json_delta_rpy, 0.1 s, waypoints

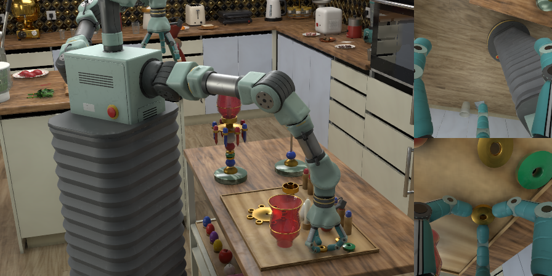R 71 -712 10, 0 0 -100, -70 -72 0, 30, tips 0 -25 131, 20 11 131, -20 11 131. L 432 135 448, 0 0 -100, 0 -100 0, 142, tips 0 82 147, 71 -41 147, -71 -41 147. Base. Camera -1266 -1237 883, 77 53 -34, 55 -83 -4

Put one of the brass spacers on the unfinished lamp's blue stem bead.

{"right": {"position": {"x": 0.3, "y": -0.6, "z": -4.7}, "rotation": {"roll": 0.2, "pitch": -0.3, "yaw": 0.1}, "grip": 0.18, "thumb": {"thumb_x": 0.0, "thumb_y": 2.4, "thumb_z": -1.0}, "index": {"index_x": -4.2, "index_y": -1.9, "index_z": -1.2}, "middle": {"middle_x": 4.1, "middle_y": -1.9, "middle_z": -1.3}}, "left": {"position": {"x": 0.4, "y": 0.1, "z": -0.1}, "rotation": {"roll": -0.1, "pitch": 0.0, "yaw": 0.0}}, "base": {"forward": 0.2, "left": 0.1, "turn_left": 0.0}}
